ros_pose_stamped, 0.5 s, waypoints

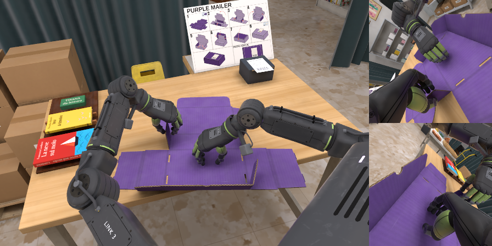R 497 152 818, 10 1 -99, 5 100 2, 31, tips 15 23 124, 21 70 125, 4 70 125, -13 71 122, -27 73 109. L 595 287 867, 26 -1 -97, 2 100 0, 18, tips 15 -31 125, 21 -64 125, 4 -63 125, -12 -64 122, -27 -66 110. Base. Camera -73 186 1461, 76 5 -64, 1 -100 -6
right_pose: {position: {x: 0.4974, y: 0.1522, z: 0.8177}, orientation: {x: 0.027, y: 0.998, z: 0.006, w: 0.051}}
right_gripper: {position: 0.0314}
right_thumb: {thumb_x: 0.0147, thumb_y: 0.0234, thumb_z: 0.1238}
right_index: {index_x: 0.0205, index_y: 0.0697, index_z: 0.1250}
right_middle: {middle_x: 0.0044, middle_y: 0.0699, middle_z: 0.1249}
right_ring: {ring_x: -0.0129, ring_y: 0.0705, ring_z: 0.1218}
right_little: {little_x: -0.0271, little_y: 0.0732, little_z: 0.1095}
left_pose: {position: {x: 0.5947, y: 0.2872, z: 0.8665}, orientation: {x: 0.008, y: 0.991, z: -0.003, w: 0.131}}
left_gripper: {position: 0.0176}
left_thumb: {thumb_x: 0.0154, thumb_y: -0.0310, thumb_z: 0.1247}
left_index: {index_x: 0.0214, index_y: -0.0641, index_z: 0.1252}
left_middle: {middle_x: 0.0040, middle_y: -0.0630, middle_z: 0.1252}
left_ring: {ring_x: -0.0124, ring_y: -0.0638, ring_z: 0.1217}
left_little: {little_x: -0.0273, little_y: -0.0660, little_z: 0.1097}
base: {forward: 0.0000, left: 0.0000, turn_left: 0.000}

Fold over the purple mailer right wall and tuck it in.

right_pose: {position: {x: 0.4979, y: 0.1507, z: 0.8035}, orientation: {x: 0.026, y: 0.998, z: -0.002, w: 0.050}}
right_gripper: {position: 0.0142}
right_thumb: {thumb_x: 0.0157, thumb_y: 0.0304, thumb_z: 0.1227}
right_index: {index_x: 0.0205, index_y: 0.0662, index_z: 0.1249}
right_middle: {middle_x: 0.0044, middle_y: 0.0689, middle_z: 0.1249}
right_ring: {ring_x: -0.0123, ring_y: 0.0702, ring_z: 0.1218}
right_little: {little_x: -0.0270, little_y: 0.0733, little_z: 0.1092}
left_pose: {position: {x: 0.5955, y: 0.2876, z: 0.8658}, orientation: {x: 0.008, y: 0.991, z: -0.003, w: 0.130}}
left_gripper: {position: 0.0000}
left_thumb: {thumb_x: 0.0155, thumb_y: -0.0409, thumb_z: 0.1248}
left_index: {index_x: 0.0212, index_y: -0.0554, index_z: 0.1253}
left_middle: {middle_x: 0.0040, middle_y: -0.0534, middle_z: 0.1253}
left_ring: {ring_x: -0.0125, ring_y: -0.0541, ring_z: 0.1217}
left_little: {little_x: -0.0273, little_y: -0.0542, little_z: 0.1087}
base: {forward: 0.0001, left: -0.0002, turn_left: 0.000}
